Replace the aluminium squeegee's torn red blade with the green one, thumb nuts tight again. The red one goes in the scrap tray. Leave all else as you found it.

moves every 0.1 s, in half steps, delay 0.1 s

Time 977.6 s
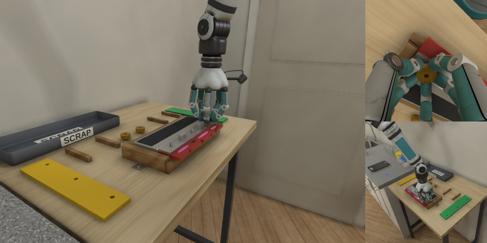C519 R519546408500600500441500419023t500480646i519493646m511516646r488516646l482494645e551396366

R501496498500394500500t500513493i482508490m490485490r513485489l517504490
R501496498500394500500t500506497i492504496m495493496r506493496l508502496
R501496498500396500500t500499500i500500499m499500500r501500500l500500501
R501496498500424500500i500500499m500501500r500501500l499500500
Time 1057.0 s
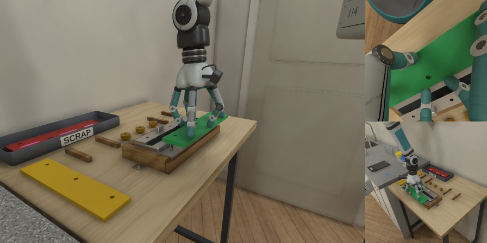C519 R509542384510599494415512551055t500468646i600467640m522530646r478530646l411471645e537386367

R493498507
hold
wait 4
R501496498
hold
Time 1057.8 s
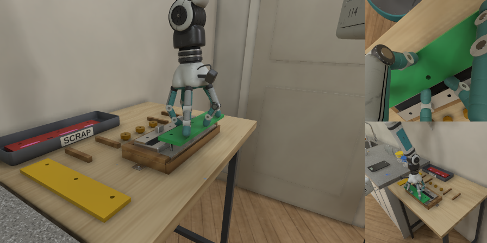C519 R508542385510599494415512551055t500468645i600467640m522530646r478530646l411471645e536386368

hold
R503498499
Rt500523488m497484495r502486496
R503500499
R503502499
R502506501
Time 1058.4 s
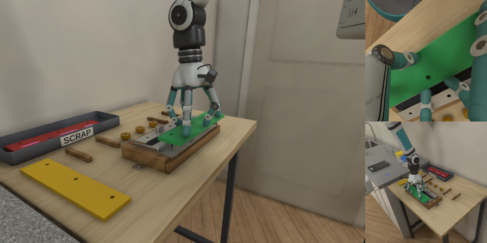C519 R508542385510599494415512551055t500468645i600467640m522530646r477530646l411471645e536386368

R502506501
R502508501
R503508499
R503508499
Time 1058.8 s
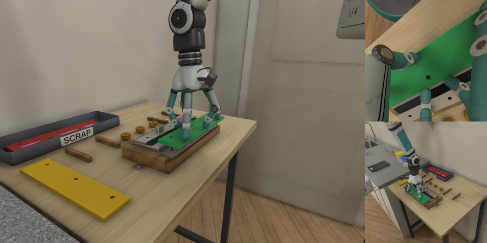C519 R508544385510599494415512551055t500468645i600467640m522530646r477530646l411471645e535388369

R500508500
R500504500
hold
R503498499
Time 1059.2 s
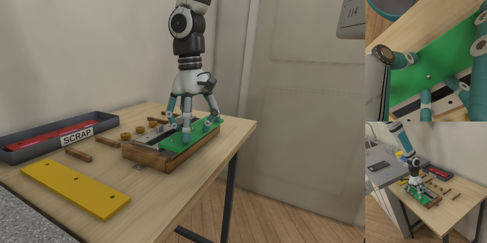C519 R508546385510599494415512551055t500468646i600467640m522530646r477530646l411471645e534389369

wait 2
R502500501
R502504501
R503508499t500524487m498484495r501486496
R503512499
